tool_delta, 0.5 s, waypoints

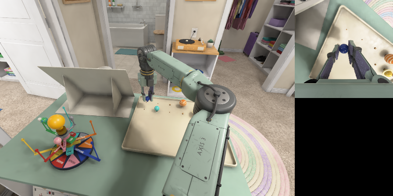R 0 453 598, 0 100 1, 93 -1 36, 25. Base. Camera 532, 0 61 79, 100 0 0

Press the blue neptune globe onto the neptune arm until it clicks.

R347417437501499502491 B500500500
